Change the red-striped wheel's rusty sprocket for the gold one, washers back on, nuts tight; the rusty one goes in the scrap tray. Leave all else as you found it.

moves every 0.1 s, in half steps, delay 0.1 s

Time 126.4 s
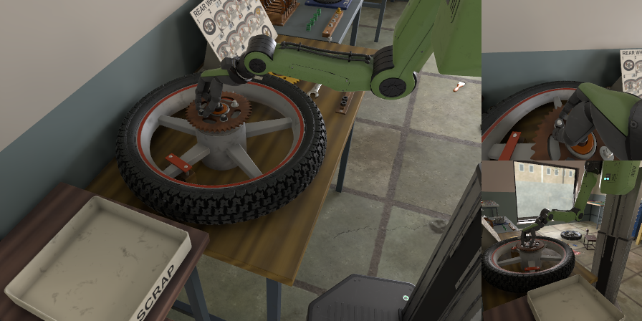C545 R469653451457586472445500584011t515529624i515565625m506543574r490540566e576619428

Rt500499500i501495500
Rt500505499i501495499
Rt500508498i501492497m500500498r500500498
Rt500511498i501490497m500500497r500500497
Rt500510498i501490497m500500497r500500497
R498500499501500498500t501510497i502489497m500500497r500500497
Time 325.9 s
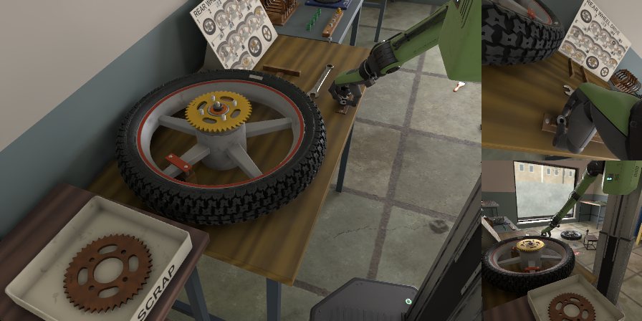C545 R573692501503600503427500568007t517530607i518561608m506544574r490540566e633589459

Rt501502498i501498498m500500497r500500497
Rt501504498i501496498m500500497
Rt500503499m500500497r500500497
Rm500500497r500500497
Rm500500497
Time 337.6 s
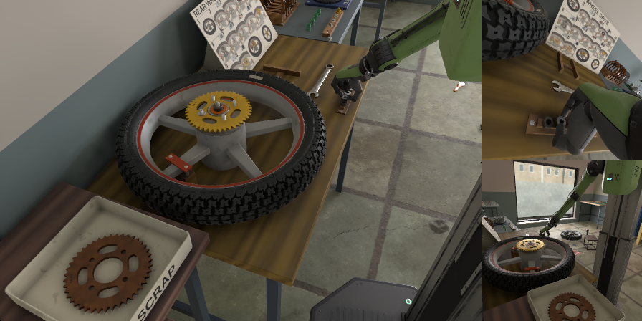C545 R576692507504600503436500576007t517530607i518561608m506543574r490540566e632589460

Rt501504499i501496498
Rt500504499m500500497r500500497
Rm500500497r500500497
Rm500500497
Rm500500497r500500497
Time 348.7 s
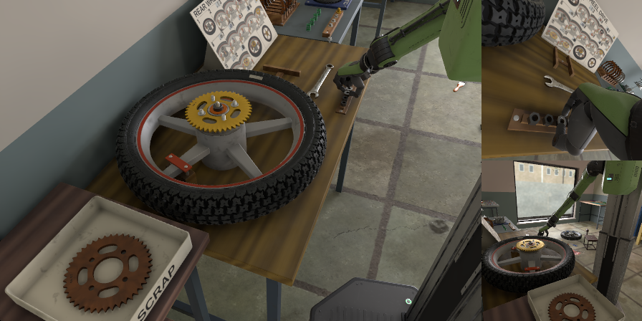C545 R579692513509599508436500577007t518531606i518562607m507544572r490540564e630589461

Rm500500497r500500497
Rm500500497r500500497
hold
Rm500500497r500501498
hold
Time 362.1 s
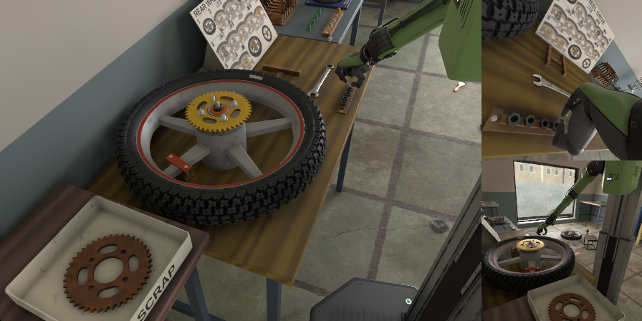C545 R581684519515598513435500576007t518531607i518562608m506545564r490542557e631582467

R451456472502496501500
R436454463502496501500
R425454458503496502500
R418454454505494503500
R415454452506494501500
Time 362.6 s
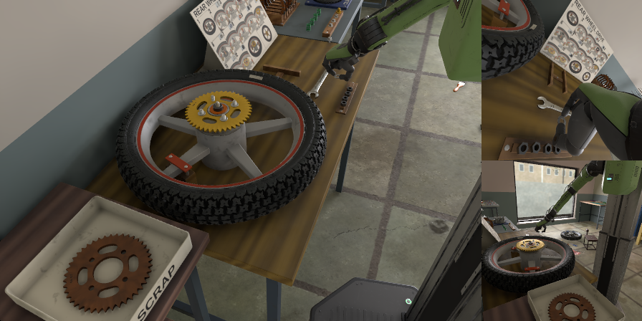C545 R567674512514598515433498574007t518531607i518562608m506545564r490542557e630578471

R415458452505494503500
R412460453505492503500
R412462453505492503500
R410462452503492502500
R410464452502492504500
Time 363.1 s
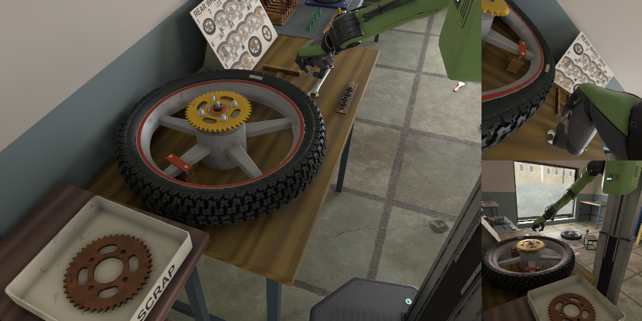C545 R544663500510597521428493569007t518531607i518562608m506545564r490542557e625587467

R407466452501490503500
R407468452499490502500
R407468452497490501500
R406470454496490500500
R406474454494490501500
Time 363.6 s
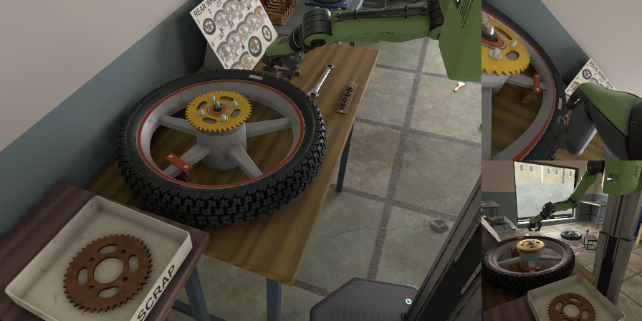C545 R519653487507597522423491563007t518531607i518562608m506545564r490542557e609604456

R406476454493488500500
R406478454493488500500
R405482456490488501500
R407486457490488501500
R416494460489490498500
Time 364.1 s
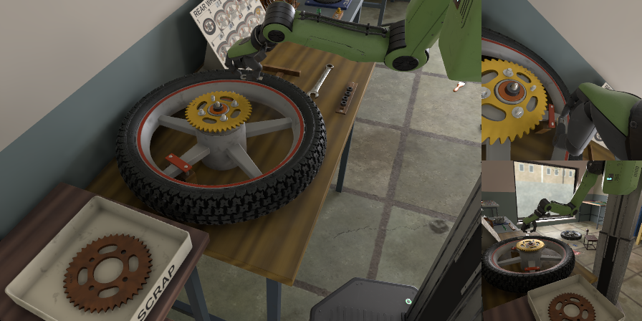C545 R494647475505599516417495555007t518531607i518562608m506545564r490542557e584613444

R426504464491490499500
R442512471493492500500
R459520479494494501500
R477524488497496501500
R491524495500496500500
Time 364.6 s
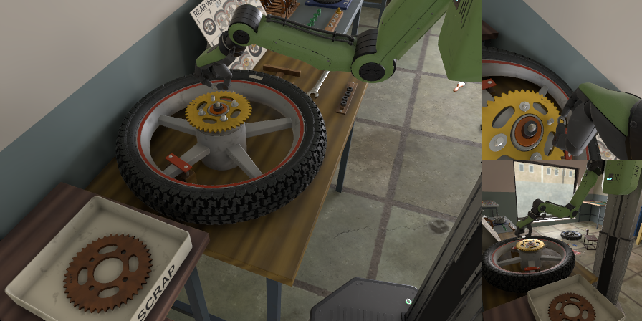C545 R475650466505600509412500548007t518531607i518562608m506545564r490542557e565613435

R500516500
hold
hold
hold
R499504497
R500510500
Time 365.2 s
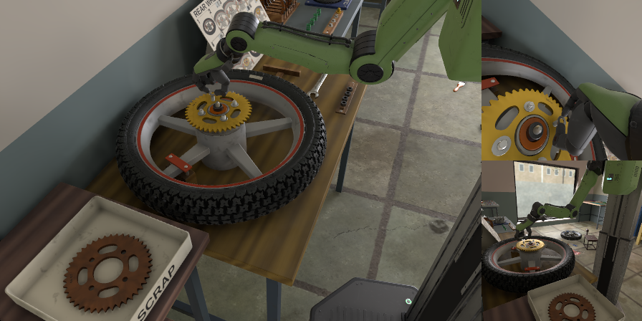C545 R475652466505599509412500547007t518531607i518562608m506545564r490542557e566613435

R500510500
R500508500
R501508498499500502500
R501510498
R500510500
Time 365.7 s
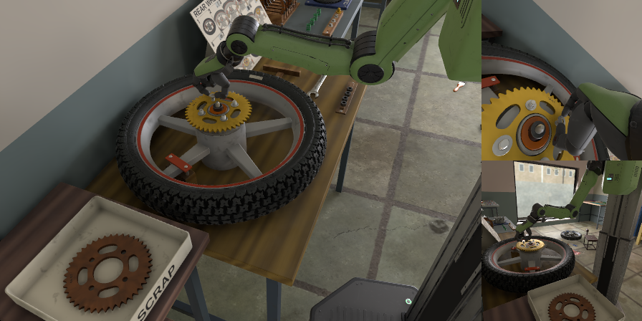C545 R475655466504600509412500547007t518531607i518561608m506545564r490542557e566614434

R500510500t500502499
R500506500t500501500i500499500
Rt500499500i500501500
R500500500t500497500i500503500
Rt500496500i500504500
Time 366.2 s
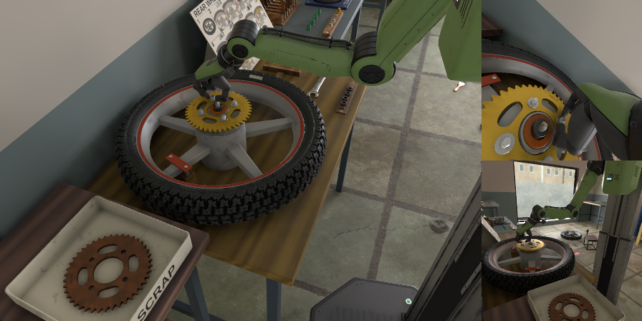C545 R475657466504600508412500547008t517531607i518562608m506545564r490542557e566614434

Rt499493500i499509499m500499504r500499504
Rm500499507r500499505
R500490500i499505500m500499507r500498506
R500480500i500501500m500500505r500499505
R498466499501500498500m500500503
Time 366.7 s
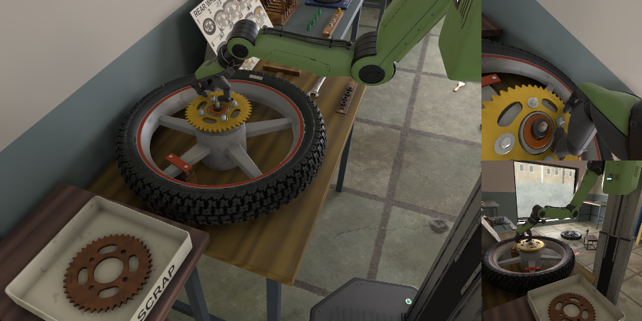C545 R475655466504600509412499547019t517523607i517571608m506543571r490541563e566613434

R498456499m500500502r500500502
R500448500501500498500
R500450500501500498500m500500501
R500468500
hold
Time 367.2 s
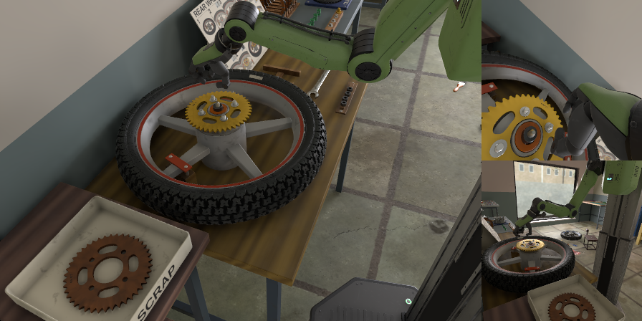C545 R475645466505599510412500547019t517523607i517571607m506543574r490540566e564612436

R500500500500500500500
R500500500
hold
Rt501498504i499503506
Rt501489513i497514515
Rt501477517i498527516
Rt499471512i500529509
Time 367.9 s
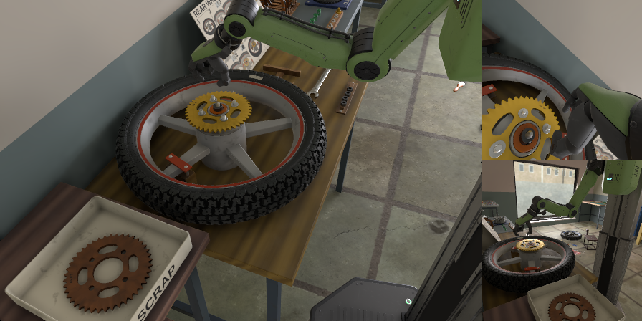C545 R475643466505599510412500547031t518517616i515581619m506543574r490540566e564612436

Rt500476504
Rt498487499i501507499
hold
Rt498498499
hold
hold
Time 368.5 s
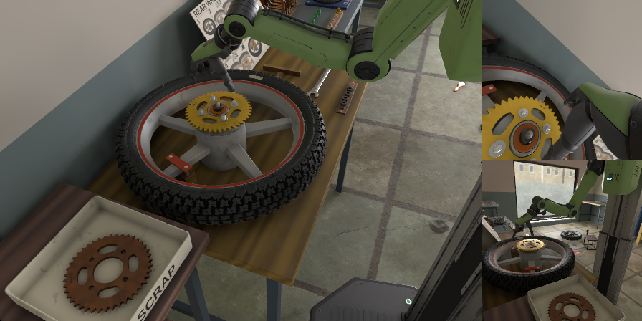C545 R475643466505599510412500547072t515488623i515605624m506543574r490540566e564612436

hold
R504500490500498500500t500510501i500496501
R504502482t500518502i500488502
R506504478497496501500t500517501i500488501
R506502478t500514500i500487500
R508502476497496501500t500512500i500490500
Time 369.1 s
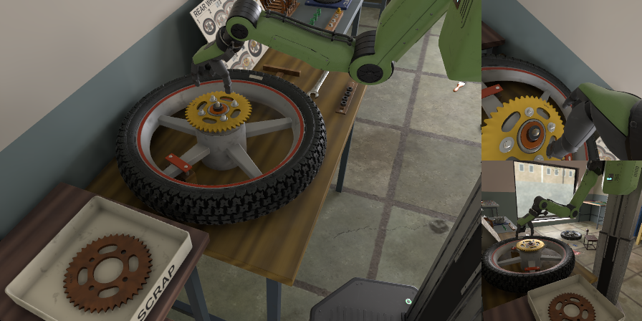C545 R476644463505599509411500546048t515505624i516593626m506543574r490540566e565613434

R506502478t500513500i500489500
R506502478497498501500t500512500i500488500
R506502478499498502500t500510500i500489500
R508502476499496502500t500508500i500488500
R506502478497498501500t500501499i500495499
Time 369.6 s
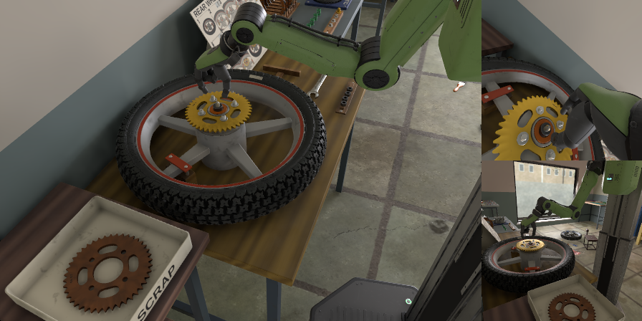C545 R478644457503600507410500543022t515522624i516575626m506543574r490540566e568615431

R504504486t502517495i502481495m500500498r500500498
R500508496t500501500i500497500m499500500r500500501
R500510500t501514497i501485497m500500499r500500499
R500510500t499494502i498506502m500500501r500500501
R500510500t500509498i501491497m500500499r500500499
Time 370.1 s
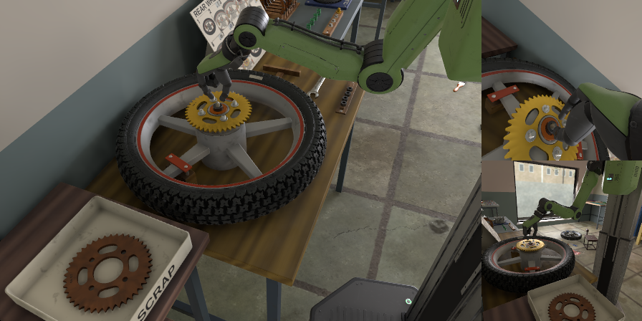C545 R478646455503600506409500542003t516534622i516559623m506543573r490540565e569616430

R500508500t499493502i499508502m500500501r500500501
hold
hold
hold
hold
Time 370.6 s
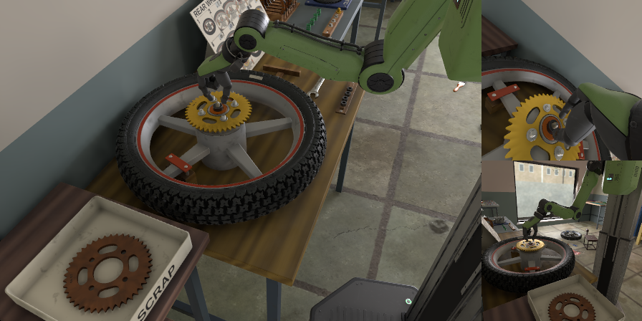C545 R478647455503600506409500542013t515527624i515566625m506543574r490540566e569616429

R500508500499500502500
R498514499
R501516498
R500514500
R500516500
R500514500499500502500
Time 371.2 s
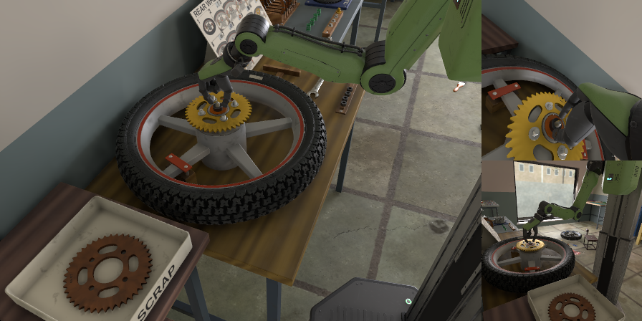C545 R478650455503600506409500543013t515527624i515566625m506543574r490540566e570616429

R500512500
R500510500
R500512500
R500516500
R502518501
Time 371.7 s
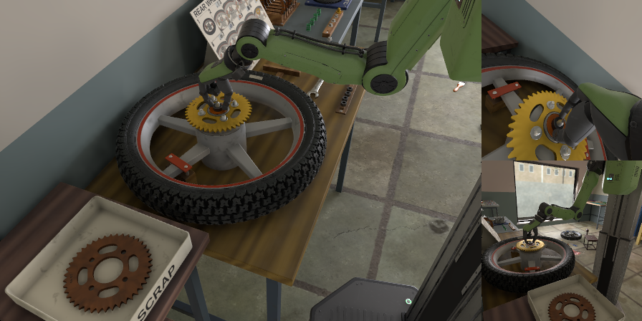C545 R478652455501600505410499543013t514527624i515566625m506543574r490540566e571616429

R502522501
R502524501t501500501
R502528501t502500501i500501501
R503532502
R502534504t503500501i499501500
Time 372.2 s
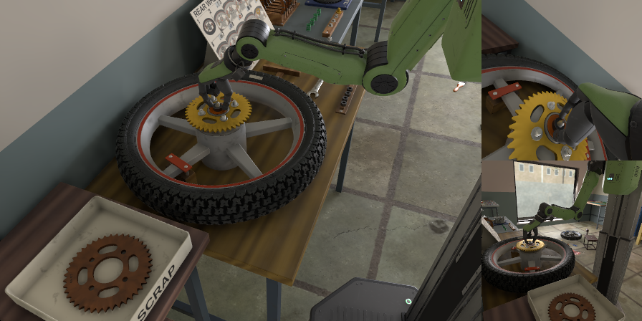C545 R478652454501600505409499542014t513527624i515567626m506543574r490540566e570616429

R504538505t504500501
R504540505t505500501
R504540505498502499500t506500501
Rt507500501i501500500
Rt508500501
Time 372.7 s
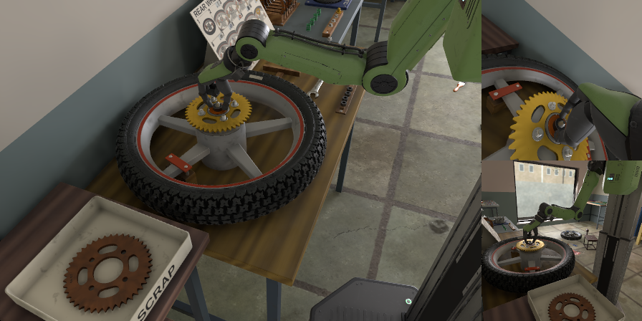C545 R478652454501600505410499543014t511527624i515567625m506543574r490540566e570616428

Rt509500501
Ri500499500
R505530508499500497500t510500501
R505520508t511500501i499499500
R503510507t510500501
R505498503499502497500
R503486502
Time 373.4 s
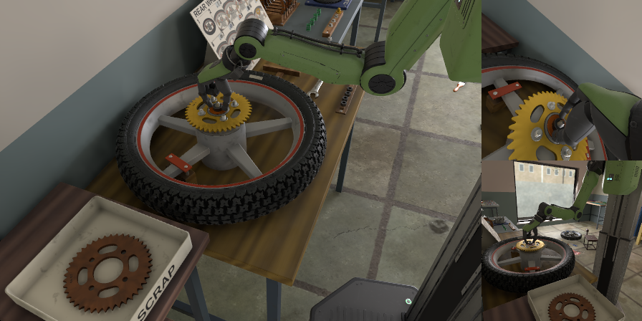C545 R478652454503600505410501543015t518525625i515568626m506543574r490540566e570616429

R502474501502500501500t500501499
R502468501t494501499
R502470501t493500499
R500482500
R499494502500500500500
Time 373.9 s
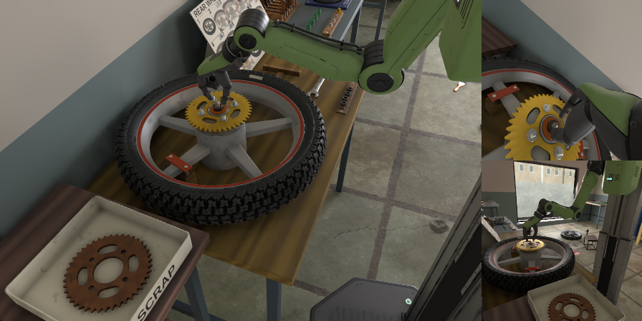C545 R479646455503600506410501543013t517527624i515567626m506543574r490540566e569616430

hold
R500500500
R501498498t500499500i500501500
R500490500497504501500
R502482501496508502500
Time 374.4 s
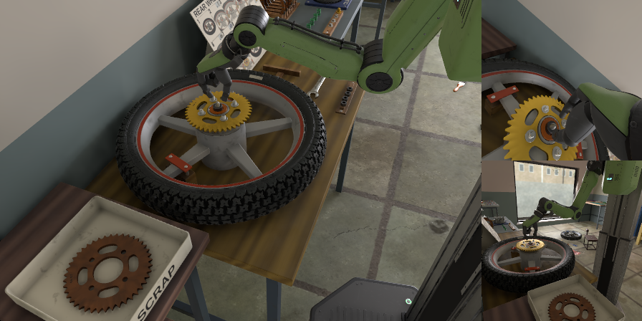C545 R479645455503600505410501544014t515526624i515567626m506543574r490540566e569616430

R507480504495512504500
R518484509494516506500
R535490515494522506500
R555496522497524505500
R571502530497526505500
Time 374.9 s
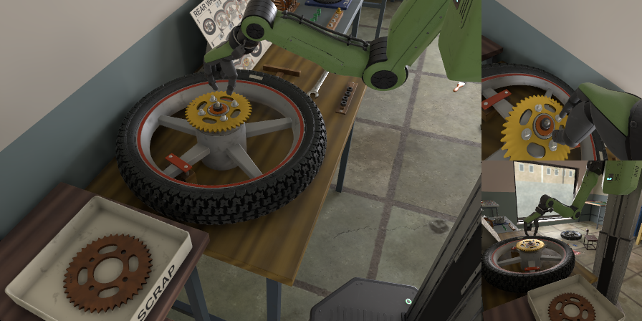C545 R484641457499600501418499557015t515526624i515568626m506543574r490540566e572616432

R582508534499528506500
R591516540499530506500
R596524543500530504500
R598528544500530504500
R595528544500528504500
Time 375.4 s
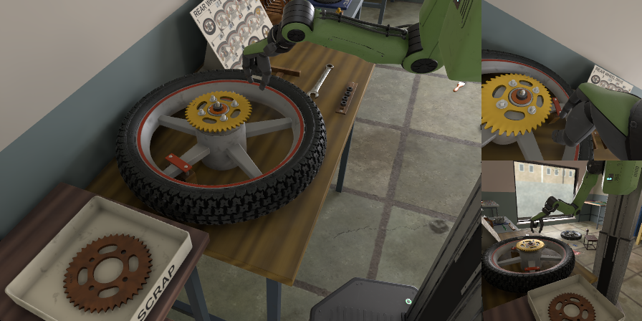C545 R507645467494600500436496576015t515526624i515568626m506543574r490540566e596614443

R593528543500526504500
R594530546501524503500
R594532546500520500500
R591534547500518500500
R589536546499514497500
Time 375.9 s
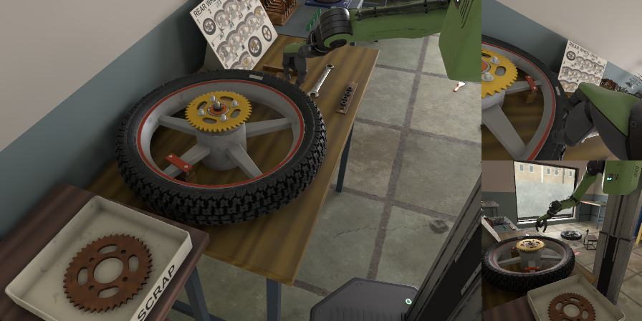C545 R532653478492600502453494588015t515526624i515568626m506543574r490540566e620599457

R588538547500508496500
R585542548501500491500
R583546549500492488500
R581548548501482484500
R578550546503472480500
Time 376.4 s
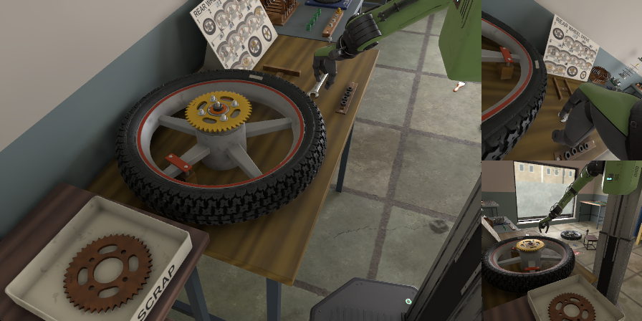C545 R555664491499600502454498589015t515526624i515568626m506543574r490540566e631580469

R573552542502466482500
R567552539497466489500
R559548534495470497500
R545544526491476506500
R527538514488480516500
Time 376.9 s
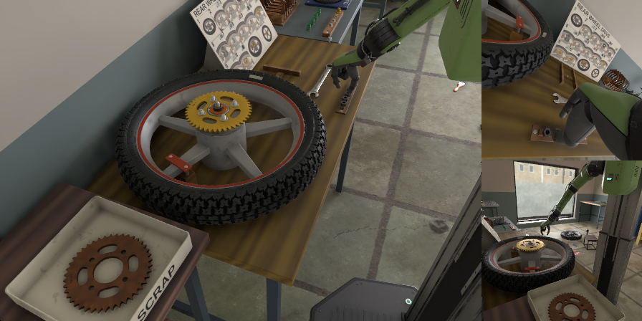C545 R574679502506600500429504570015t515526624i515568626m506543574r490540566e635574470

R511528505485484524500
R503516499489490517500
hold
hold
R498498499500500500500
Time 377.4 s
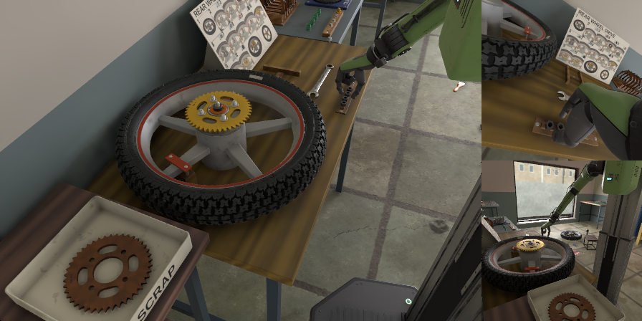C545 R576683503495600494423500564015t515526624i515568626m506543574r490540566e636577467

R498500499501498498500
R496506495510488495500
R495510490519478488500
R493512489521474485500
R490512489521474485500
R489516491516482489500
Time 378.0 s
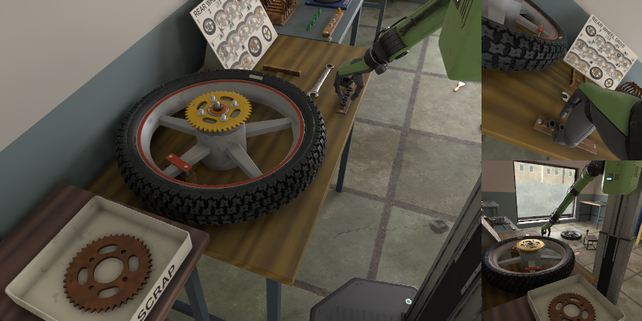C545 R575684502503600505416500554015t515525624i515568626m506543574r490540566e636580465

R494522491510494495500
R496522495504500498500
R499516497503500499500
hold
hold
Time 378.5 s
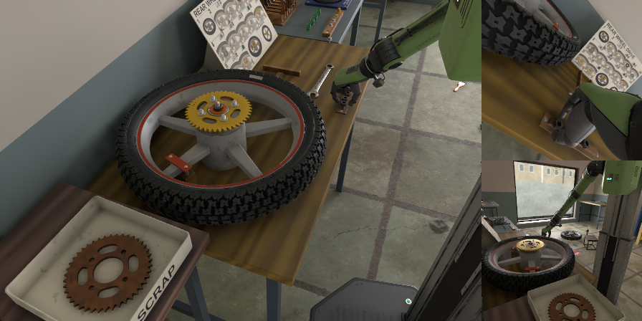C545 R573689500507599514412500547015t515526624i515568626m506543574r490540566e635587461

hold
Rt500505500i501494500
hold
Ri501494500
Rt500504500i500494500
Ri500494500
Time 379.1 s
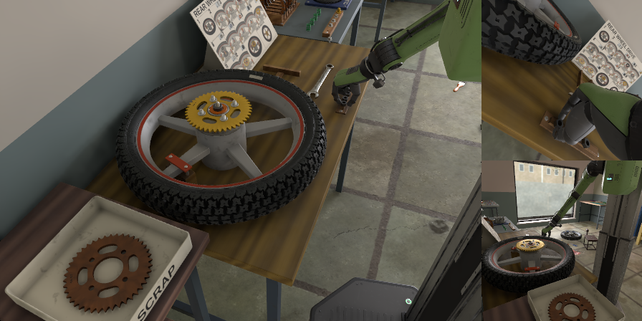C545 R573689500507599514412500547008t515530624i516562626m506543574r490540566e635587460

Rt500501500
Rt500504499i501495498
Rt501509497i502492496m500500497r500500497
Rt501513496i502490496
Rm500500497r500500497
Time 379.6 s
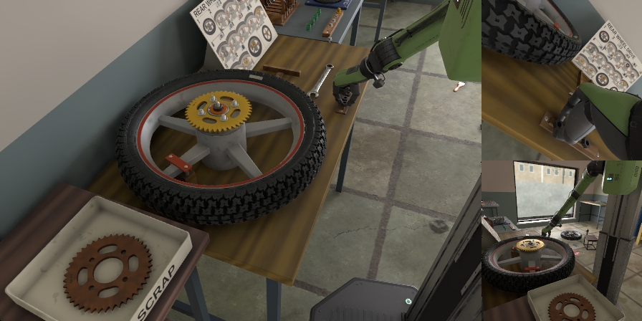C545 R573689500507599514412500547005t515531624i516558625m506543574r490540565e635587461

R498500499i501489497m500500497r500500497
Rt501510497m500500497r500500497
Rm500500497r500500497
hold
Ri502489496m500500497r500501497
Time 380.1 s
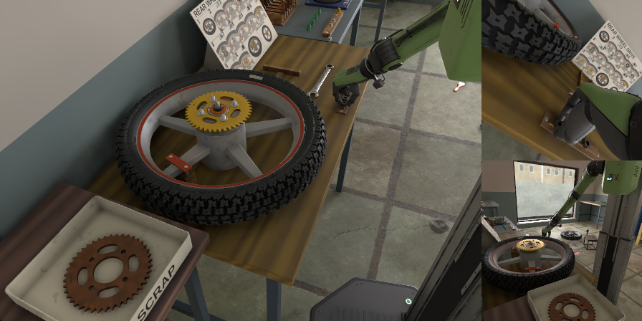C545 R573689500507599514412500547005t515532624i516559626m506544568r490540560e635587460

hold
hold
R500496500t502511497m500500497r500501498
R500492500
R500484500499502497500
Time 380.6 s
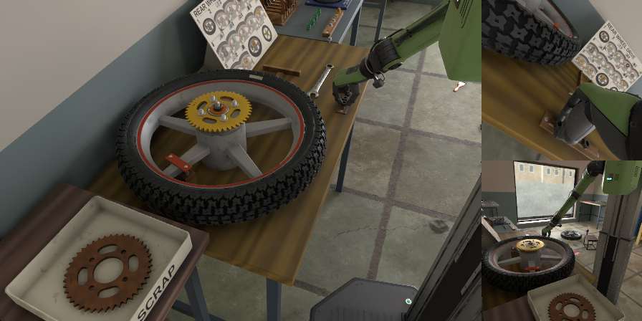C545 R573689500507599514412500547005t515531624i516558625m507544565r490542557e635587461

R500474500m500501499r499501499
R492462497499502494500
R480450490500502493500
R460436480501504494500
R443428470504504498500
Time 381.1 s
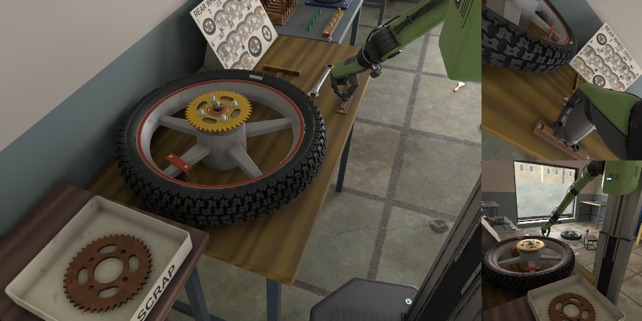C545 R569677499512598514413504549005t515531624i516558625m507545563r489543555e635576469

R433428461506502499500
R427432455508500503500
R425436454510500504500
R422442454511500505500
R417450451510498506500
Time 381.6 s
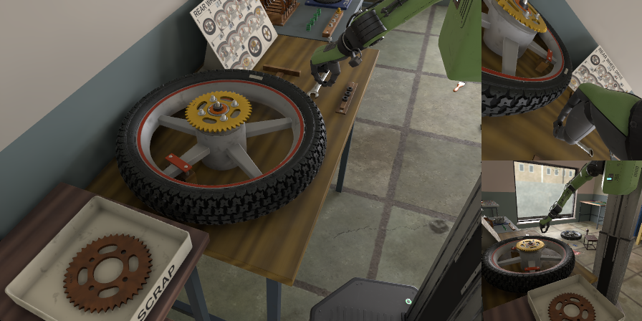C545 R552661489511597520414500550005t515531624i516558625m507545563r489543555e631573473

R415454452509498505500
R412458453507496504500
R408460450505494503500
R407464452502492504500
R406468454501490503500
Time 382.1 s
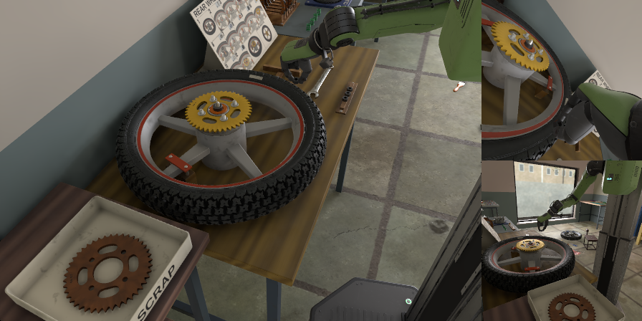C545 R526649475506596527412492546005t515531624i516558625m507545563r489543555e619601456

R405472456499490502500
R404474457496488500500
R404476457496488500500
R404480457494486499500
R401484458492486497500
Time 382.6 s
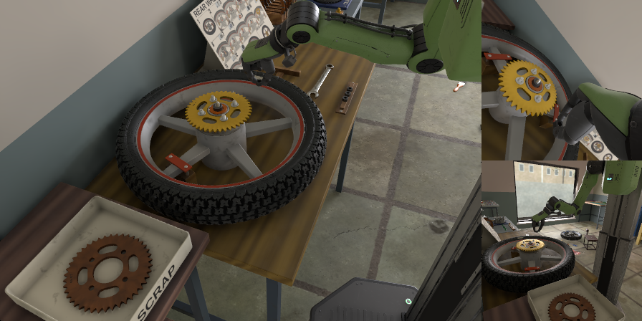C545 R500642464503597524407494537005t515531624i516558625m507545563r489543555e592615439

R401486458491486499500
R407492461491488499500
R413498465492488497500
R420506469492488497500
R431512474494490499500
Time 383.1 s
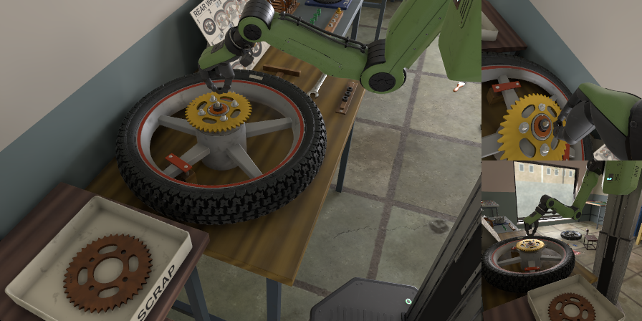C545 R478641455503598518404499527005t515531624i516558625m507545563r489543555e571616430

R449520480496492500500
R465526485498494499500
R482528491500494500500
R495526497
R500516500
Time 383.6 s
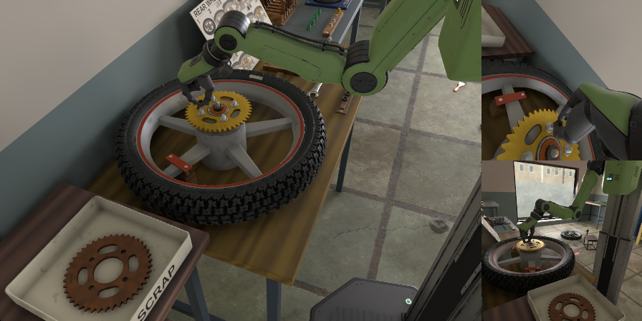C545 R468647451504599516402500521005t515531624i516558625m507545563r489543555e560614426

hold
hold
hold
R498506499
R497512498
R498512499
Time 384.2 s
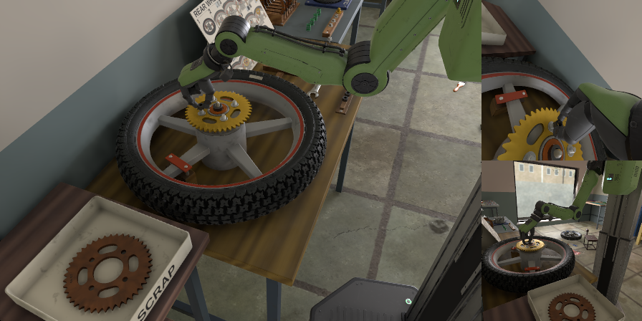C545 R467649451503599516402500520005t515531624i516558625m507545563r489543555e560614425

R498510499
R500508500
R500506500500500500500
R500506500
R500506500498502499500
